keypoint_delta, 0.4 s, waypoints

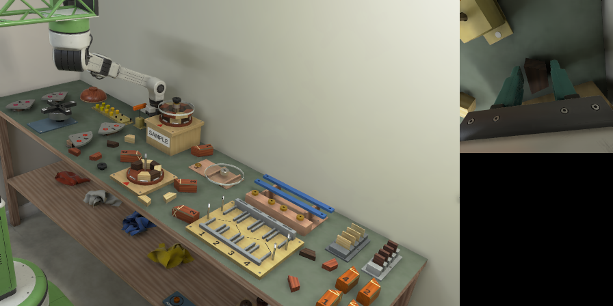R -283 1097 2246, 0 100 0, 82 0 58, 44. Base. Camera 1126, 5 48 88, 100 -10 0

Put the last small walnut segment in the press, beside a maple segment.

R500500500519501513482501487
